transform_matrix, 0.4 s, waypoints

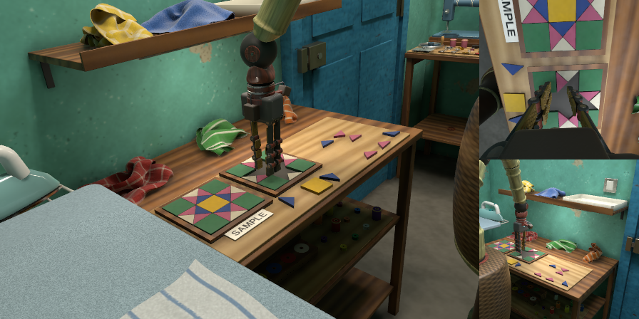R 552 289 818, 0 0 -100, 99 12 0, 35. Camera -150 893 1273, 72 -54 -43, -63 -77 -9
matrix: -0.120 0.993 0.003 0.552 0.993 0.120 0.003 0.289 0.003 0.003 -1.000 0.818; gripper: 0.035

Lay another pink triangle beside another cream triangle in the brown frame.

matrix: -0.103 0.995 0.001 0.502 0.995 0.103 0.001 0.151 0.001 0.001 -1.000 0.828
